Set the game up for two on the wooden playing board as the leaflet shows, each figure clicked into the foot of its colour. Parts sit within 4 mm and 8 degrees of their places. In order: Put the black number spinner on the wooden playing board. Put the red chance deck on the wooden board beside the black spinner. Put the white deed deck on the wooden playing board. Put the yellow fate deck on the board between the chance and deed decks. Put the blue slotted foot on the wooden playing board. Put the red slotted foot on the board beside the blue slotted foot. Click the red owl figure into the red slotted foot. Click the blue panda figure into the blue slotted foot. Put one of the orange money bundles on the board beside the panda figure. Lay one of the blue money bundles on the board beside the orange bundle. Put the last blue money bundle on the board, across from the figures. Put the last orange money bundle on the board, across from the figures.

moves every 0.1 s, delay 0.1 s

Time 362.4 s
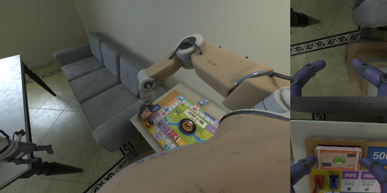C551 R503649332500600500577500564072t500455646i500543647e544544336 L380634268500600500587500549043t500530646i500470647e371535223

R502502499
R501503499
R501504499
R501504499
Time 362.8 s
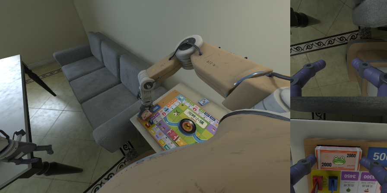C551 R504651332500600500576500564072t500455646i500543647e544545336 L380634268500600500587500549043t500530646i500470647e371535223

hold
hold
hold
R501498500
R501497500
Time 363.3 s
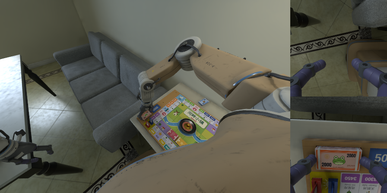C551 R504652332500600500576500564072t500455646i500543647e544545335 L380634268500600500587500549043t500530646i500470647e371535223

R501497499
R502498498
hold
hold
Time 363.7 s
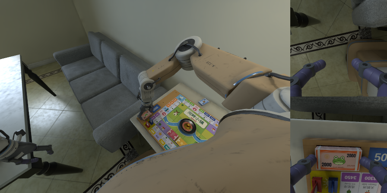C551 R504652332500600500576500564072t500455646i500543647e544545336 L380634268500600500587500549043t500530646i500470647e371535223

R501500499
R501501499
hold
hold
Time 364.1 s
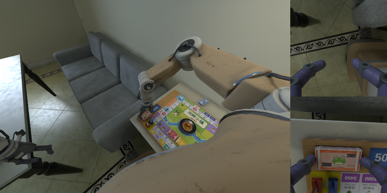C551 R504652332500600500577500564072t500455646i500543647e544545335 L380634268500600500587500549043t500530646i500470647e371535223

hold
Rt500506500i500491500
Rt500501500i500500501
Rt500498500i500502500
Rt500496500i500504500
Rt500494500i500506500
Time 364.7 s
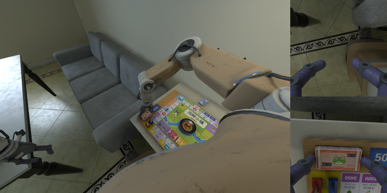C551 R504652332500600500576500564076t500453646i500545647e544545336 L380634268500600500587500549043t500530646i500470647e371535223

Ri500507500
Rt500498500i500507500
Ri500505499
R501499500500500500500t500501500
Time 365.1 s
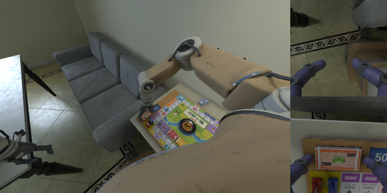C551 R504652332500600500576500564087t500448646i500552647e544545335 L380634268500600500587500549043t500530646i500470647e371535223

Ri500500499
Ri500498500
hold
hold
R501490499498500498500i500499500
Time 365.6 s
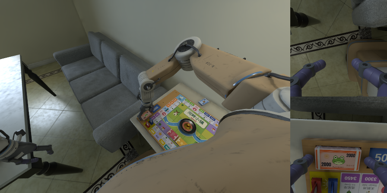C551 R504652332501600500576500564086t500449646i500551646e544545335 L380634268500600500587500549043t500530646i500470647e371535223

R501480499496500497500
R503469501496500496500
R507465502496503496500
R516466504497518498500
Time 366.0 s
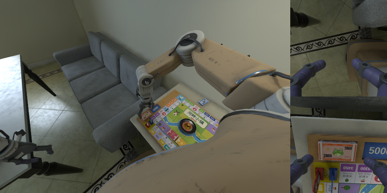C551 R505641332505600495577499563086t500449646i500551646e544538336 L380634268500600500587500549043t500530646i500470647e371535223

R525472506498535499500
R534482509499544500500
R539491510500545500500
R541497510500545499500
